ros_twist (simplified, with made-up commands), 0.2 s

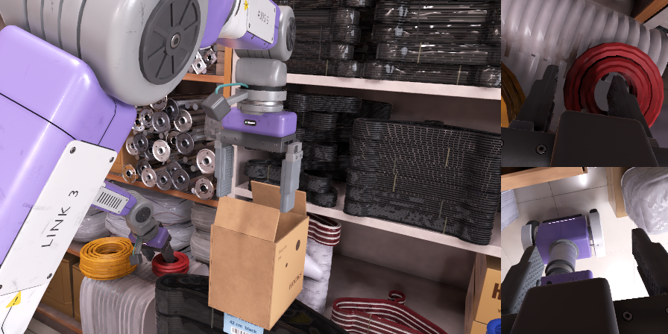R 447 -214 1079, 0 0 -100, 0 -100 0, 94. L 737 223 719, 52 10 -85, 19 -98 1, 53. Camera -37 -465 1264, 85 46 -25, 49 -87 6

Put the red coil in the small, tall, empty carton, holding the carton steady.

right_twist: {linear: {x: 0.000, y: 0.000, z: 0.000}, angular: {x: 0.00, y: 0.00, z: 0.00}}
right_gripper: {position: 0.094}
left_twist: {linear: {x: -0.001, y: -0.002, z: 0.002}, angular: {x: 0.00, y: 0.00, z: 0.00}}
left_gripper: {position: 0.054}
